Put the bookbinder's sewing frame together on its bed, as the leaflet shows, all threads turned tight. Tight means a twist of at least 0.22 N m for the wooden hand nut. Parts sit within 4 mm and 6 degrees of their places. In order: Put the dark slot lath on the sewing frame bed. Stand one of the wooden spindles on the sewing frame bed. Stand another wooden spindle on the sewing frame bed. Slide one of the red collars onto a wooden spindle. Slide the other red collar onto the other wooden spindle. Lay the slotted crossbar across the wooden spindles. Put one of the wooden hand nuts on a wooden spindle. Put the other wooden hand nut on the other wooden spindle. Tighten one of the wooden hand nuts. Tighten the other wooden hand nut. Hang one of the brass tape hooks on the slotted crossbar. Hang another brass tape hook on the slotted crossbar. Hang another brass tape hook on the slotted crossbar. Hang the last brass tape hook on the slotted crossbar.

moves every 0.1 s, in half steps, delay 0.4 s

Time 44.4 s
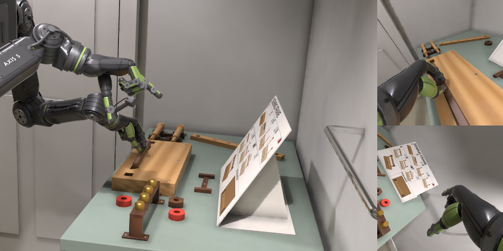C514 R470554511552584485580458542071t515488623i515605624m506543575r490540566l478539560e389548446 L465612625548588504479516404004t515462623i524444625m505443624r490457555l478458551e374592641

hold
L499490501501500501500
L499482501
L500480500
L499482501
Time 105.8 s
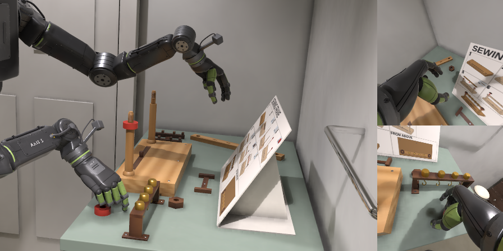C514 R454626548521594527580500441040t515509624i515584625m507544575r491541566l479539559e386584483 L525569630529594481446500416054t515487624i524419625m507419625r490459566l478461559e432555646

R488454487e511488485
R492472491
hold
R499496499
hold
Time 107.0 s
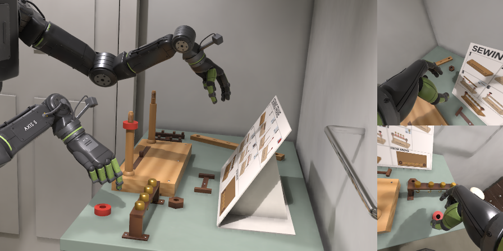C514 R451611544520594527581500441044t515507625i516587626m506543579r491541566l479539559e387581478 L525569629529594481446500416054t515487624i524419625m507419625r490459566l478461559e432555646

Rm501523500
hold
Rm500503500
hold
hold
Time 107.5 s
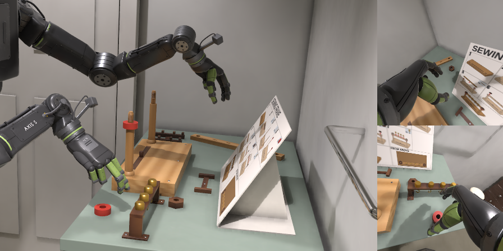C514 R451611544520594527581500441096t515488623i524605624m506603626r491541566l479539559e387581478 L525569629529594481446500416054t515487624i524419625m507419625r490459566l478461559e432555646

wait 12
R497492495500490500500t500506501i500495501m500497500
R498486490500480500500t500516501i500486501m500488500
R498486485497472500500t500515501i500486501
R496488480497464500500t500512500i500489500m500489500
R496490478497456500500t500505500i500496500m500488500
R496492478497454500500t500505500i500496500m500495500e496452435
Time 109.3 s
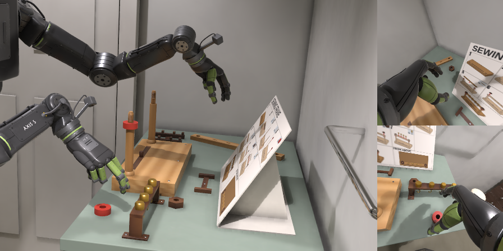C514 R451610543518594528585500447089t515496624i524598626m506601626r491541566l479539559e387579475 L525569630529594481446500416054t515487624i524419625m507419625r490459566l478461559e432555646

R496498478497454500500i500496500m500495500
R496502480497456500500t500501500i500501500m500499500
R496510486499464501500t500505500i500499500m500496500r499500499l500500499
R498518493500472500500t500499500i500501500m500499500r499500500l500500501
R497522500500482500500t500505500i500497500m500497500r500500499l500500499
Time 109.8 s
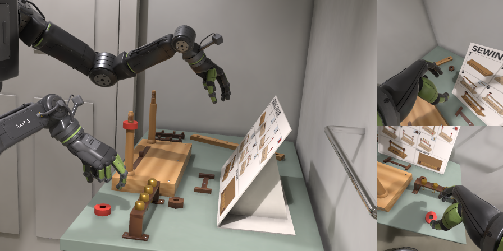C514 R450608538507595530598499479064t515508624i524587626m506587626r491541566l479539559e386571462 L525569629529594481446500416054t515487624i524419625m507419625r490459566l478461559e432555646

R496522504t500498500m500500499r500500501l500500501
R496514504
Rm500501500
Rt500499500
hold
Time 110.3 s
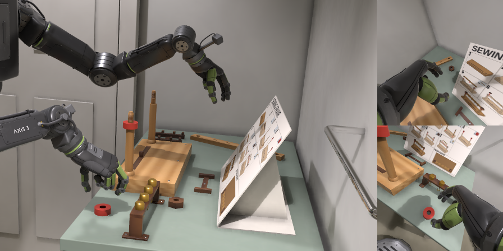C514 R449613536499595530600500506057t515512625i524585626m506583625r490541566l479539559e384564455 L525569629529594481446500416054t515487624i524419625m507419625r490459566l478461559e432555646

R499500501
R499512504
R498526509
R498536511l500500499
R496540513
R496536513
R498530509t500503500i500497500m500497500e504510514
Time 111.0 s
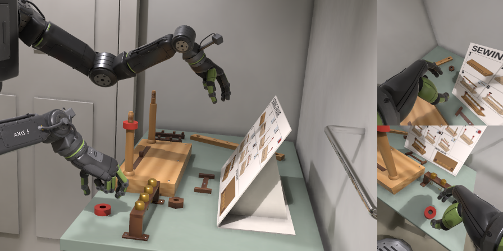C514 R449616537499595530600499506060t515509625i524584626m506584625r490541567l478539560e384567456 L525569629529594481446500416054t515487624i524419625m507419625r490459566l478461559e432555646

R497520506t500504500i500499500m500498500r500500499
R499512504t500503500i500497500m500497500
R497506503t500505500m500497500
R497502500t500500499i500500499m501500500
Rt500499500i500500499m500499500
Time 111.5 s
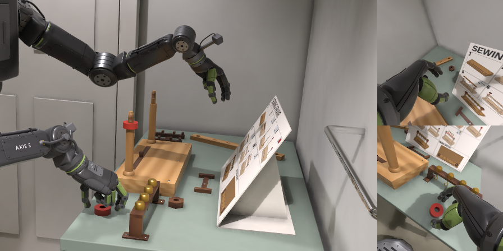C514 R449625540498595530600500506059t515510625i524583626m506583625r490541567l478539559e383570460 L525569629529594481446500416054t515487624i524419625m507419625r490459566l478461559e432555646

hold
Rt500501500m500500501
Rt500506500i500498501m500498500
R496500499t500509499i500496500m500496499r500500497l501501498
Rt500511499i500494500m500495499l501501497
Rt501510499i500494500m500494500r500500497
Rt501508499i499495500m500494500r500500497l501500498
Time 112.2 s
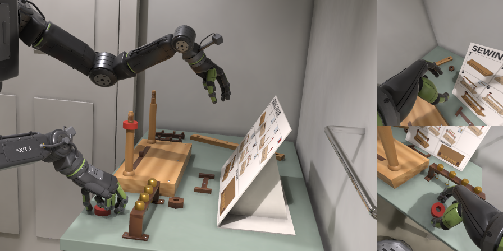C514 R449627541499595530600499506053t515513624i524581625m506581625r490541566l478539559e383571460 L525569629529594481446500416054t515487624i524419625m507419625r490459566l478461559e432555646

Rt500507499i499495499m500494500l500500498
Rt500507499i500494499m499494499r500500497l500500498
Rm499494499l500500498
Rt501508498r500501497l500501498
Rt501509498l500501498
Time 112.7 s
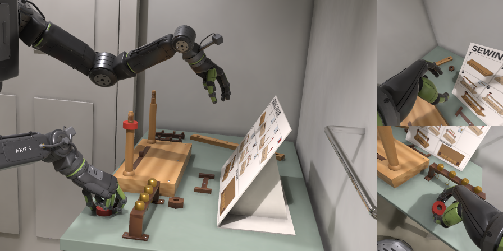C514 R449627541499595530600499506035t516525624i523574625m507575624r490541562l479540556e383571460 L525569629529594481446500416054t515487624i524419625m507419625r490459566l478461559e432555646

Rr500501498l500501498
Rr500501498
R497496500
R497480500
R499458504t500507499r500501499
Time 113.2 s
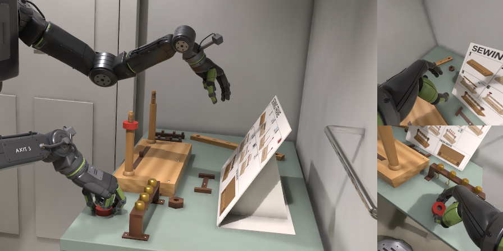C514 R449627541499595530600499506033t515525624i524573625m506574624r490541558l478541552e383571460 L525569629529594481446500416054t515487624i524419625m507419625r490459566l478461559e432555646

R499442513500498500500t500505499i499497500m501496500
R499434526500496500500
R499426540500494500500t500506499r499500500
R499418552500492500500e552486525
R498416557500492500500e560484532
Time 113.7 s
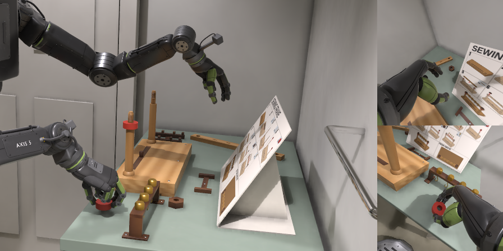C514 R449620542499595530600499506034t515524624i524572625m506574625r490543556l478541551e385569460 L525569629529594481446500416054t515487624i524419625m507419625r490459566l478461559e432555646

R498416557500492500500
R498416557501492501500
R498416557501492501500
R498416557500492500500
R496416558500490500500
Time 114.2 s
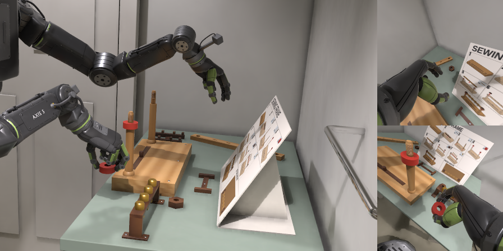C514 R449598555497595530599499513034t515524624i524572625m507574625r489543556l478541551e398566467 L525569629529594481446500416054t515487624i524419625m507419625r490459566l478461559e432555646

R498416560500490500500e561460560
R499418561500490500500e559456563
R499422564500490500500e553456566
R500426567501488501500
R501432565501488501500
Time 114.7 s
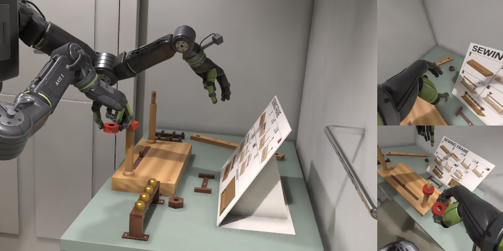C514 R448576572494595529598500521034t515524624i524572625m507574625r489543556l478541551e414559482 L525569630529594481446500416054t515487624i524419625m507419625r490459566l478461559e432555646

R501444562500488500500
R502460558501488499500
R504474552501488499500
R505488539501490499500e511472526
R503496530501492499500e512466511
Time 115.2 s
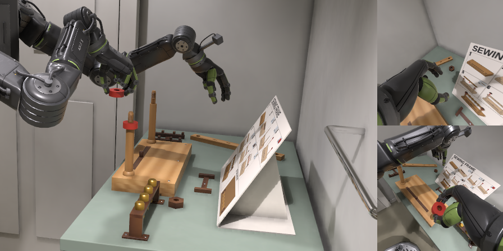C514 R449557590490595528595501532034t515524624i524572625m507574625r489543556l478541551e426548500 L525569630529594481446500416054t515487624i524419625m507419625r490459566l478461559e432555646

R501498514e507478504
R497498503m500496499
hold
Ri500498500
hold
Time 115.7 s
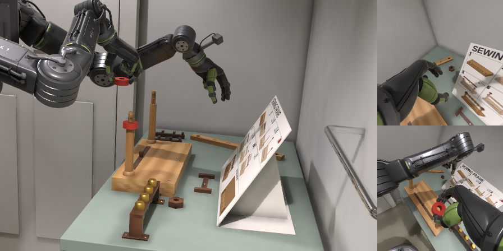C514 R451554600488595527592500540034t515524624i524572625m507574625r489543556l478541551e429540507 L525569630529594481446500416054t515487624i524419625m507419625r490459566l478461559e432555646

hold
B500502500
B501509500
R499498499 B503519500
B504528500
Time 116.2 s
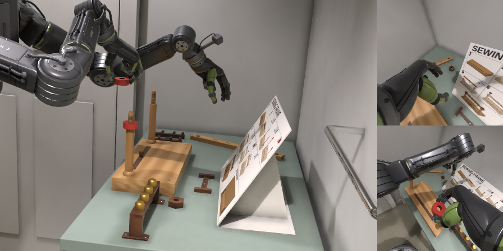C514 R451554600488595528592500539034t515524624i524573626m507574625r489543556l478541551e429541507 L525569629529594481446500416054t515487624i524419625m507419625r490459566l478461559e432555646

B505536500
B506544501
B507549501
B508553500
B508555500
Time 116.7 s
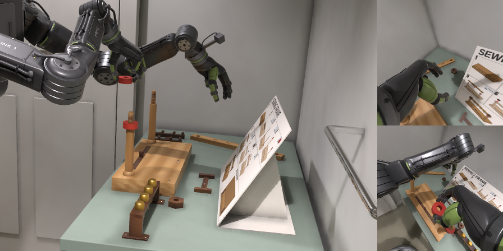C514 R453554608489595528592499539034t515524624i524573626m507574625r489543556l478541551e431541514 L528569638529594481446500416054t515487624i524419625m507419625r490459566l478461559e434555653

B508555501
B508554501
B508551500
B507546500
B505539500
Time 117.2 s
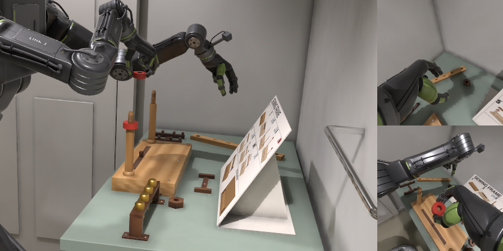C514 R462555640488595528592500540034t515524624i524573626m507574625r489543556l478541551e441541547 L536569670529594481446500416054t515487624i524419625m507419625r490459566l478461559e443555686

B504532500
Rt501506499m500495498 B503524500
B502514500
hold
hold
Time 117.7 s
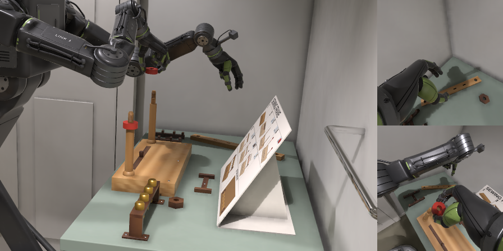C514 R468555663488595528592500540034t515524624i524573626m507574625r489543556l478541551e447541569 L543569693529594481446499416054t515487624i524419625m507419625r490459566l478461559e449555708

hold
hold
hold
hold
hold
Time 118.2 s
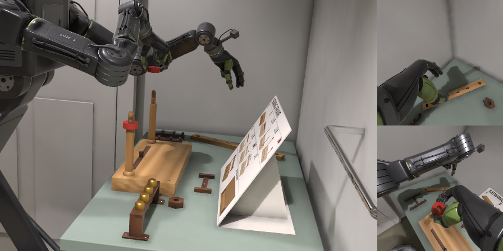C514 R469554665488595528592499540034t516524624i524572626m507573625r489543556l478541551e448541572 L543569695529594481446500416054t515487624i524419625m507419625r490459566l478461559e450555712

hold
hold
hold
R500512500
R501528501
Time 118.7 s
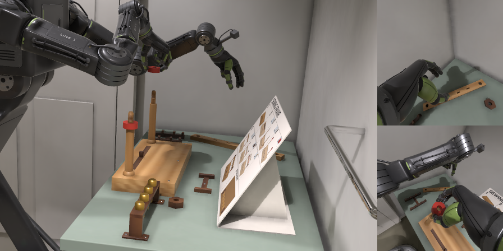C514 R469554666488595528592500540034t516524624i524572626m507573625r489543556l478541551e448541573 L544569696529594481446500416054t515487624i524419625m507419625r490459566l478461559e450555712

R501540501 L497498500
R501542499501502499500
R500538497
R497528497
R497514497
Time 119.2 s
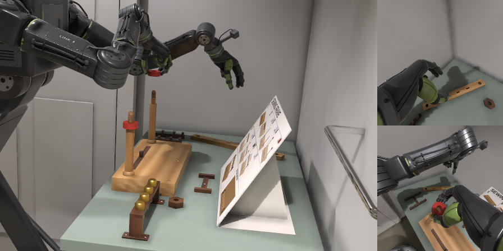C514 R470560667488595528592500540034t516524624i524572626m507573625r489543556l478541551e447544572 L544569696529594481446500416054t515487624i524419625m507419625r490459566l478461559e450555712

hold
hold
R496500499
R493504499501498499500
R493506499
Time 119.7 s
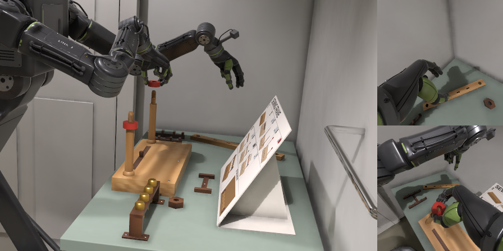C514 R470567667489595528592499539034t516524624i524572626m507573625r489543556l478541551e445548571 L543569696529594481446500416054t515487624i524419625m507419625r490459566l478461559e450555712

R496506499
R500508497
R503510497
R504508498
R503510500
R499516499
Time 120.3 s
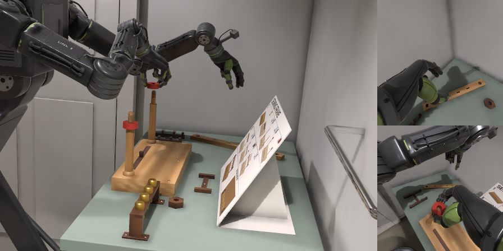C514 R469569667489595529592498540034t516524624i524572626m507573625r489543556l478541551e445549571 L543569696529594481446500416054t515487624i524419625m507419625r490459566l478461559e450555712

R494522497
R494526497
R497528497
R499526499
R499522499
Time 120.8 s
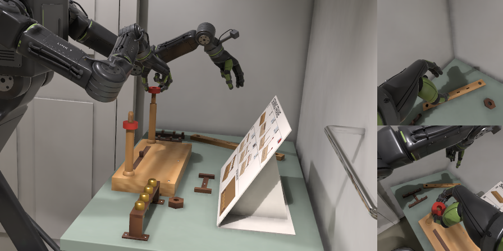C514 R470574667489595529592499540034t516524624i524572626m507573625r489543556l478541551e443552570 L544569696529594481446500416054t515487624i524419625m507419625r490459566l478461559e450555712

R497516497
R497512497
hold
hold
Rt499506499m500496499
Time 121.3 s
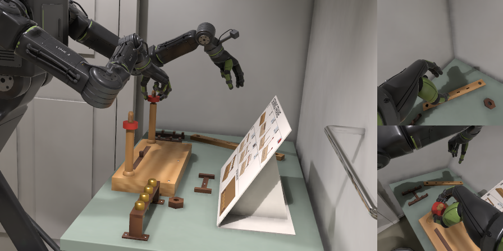C514 R470581667489595529592499540034t516524624i524572626m507573625r489543556l478541551e441555569 L544569696529594481446500416054t515487624i524419625m507419625r490459566l478461559e450555712

hold
Rt499505499m500497499
Rt500502500i500499500m500499500
R499498499t501499500i500501500m500501500
Rt501497500i500504500m500503500
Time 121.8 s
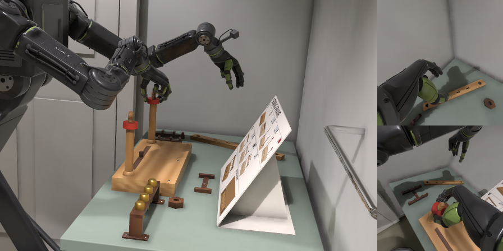C514 R470581667489595529592498540034t515524624i524572626m507573625r489543556l478541551e441556569 L543569696529594481446500416054t515487624i524419625m507419625r490459566l478461559e450555712

Rt501495500i500506500m500505500
Rt500487500i500511500m500511500r500500503l500499502
Rm500507500r500499504l501498505
Rm500504500r500498507l500499504
Rt499498500r500499504l500500502
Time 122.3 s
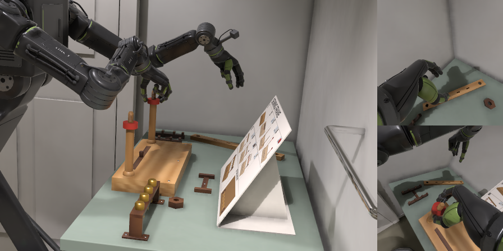C514 R470581667489595529592498540041t516521624i524576626m507577625r489543556l478541551e441556569 L543569696529594481446500416054t515487624i524419625m507419625r490459566l478461559e450555712

Rr500501503l500500502
R497494497r500500502 L499500499
R500478492l501500502e510482495 L497516500
R503460484r500500502l501500502 L496538499
R506448473500498500500r500500502 L496556502501500499500
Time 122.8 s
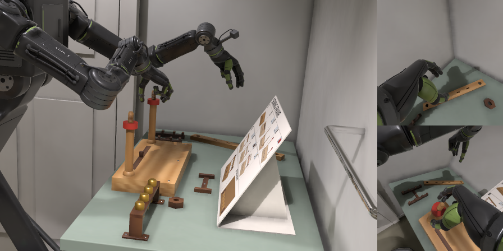C514 R470581667489595529592498540060t515510624i524585626m507584625r490541563l478540556e441556569 L543569696529594481446500416054t515487624i524419625m507419625r490459566l478461559e450555712

R509446457499496499500 L496570502
R513474434494492497500r500499501l500500501 L496582502501500499500
R518504414493486496500 L496592502
R519518407496486496500 L497590503
R518522408496486496500 L497584503
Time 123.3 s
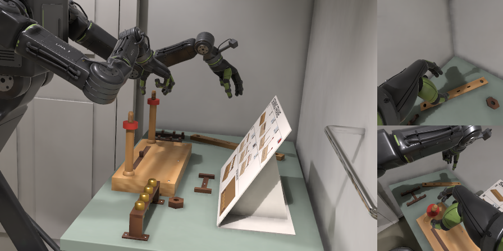C514 R471573663489595529591498541060t515510624i524585626m507584625r490541566l479539559e443552567 L543579697529594481446500416054t515487624i524419625m507419625r490459566l478461559e448559712

R513522423496486496500 L500570500501502499500e490514493
R511518437496490496500 L503558497e498506490
R510514450496492496500 L503542497
R506510463497494497500 L504526496
R502504477 L503512494
